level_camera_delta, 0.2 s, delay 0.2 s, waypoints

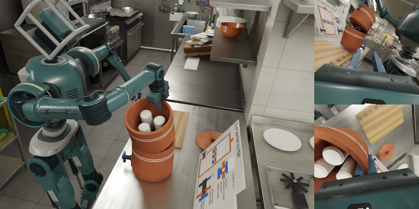R 42 591 977, 17 94 29, 49 -34 81, 9. L -117 770 1353, 8 -10 -99, -97 -22 -5, 34. Base. Camera 919, 2 51 86, 100 -4 0

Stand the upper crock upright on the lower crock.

R513525522485500509491 L500500500 B500500500
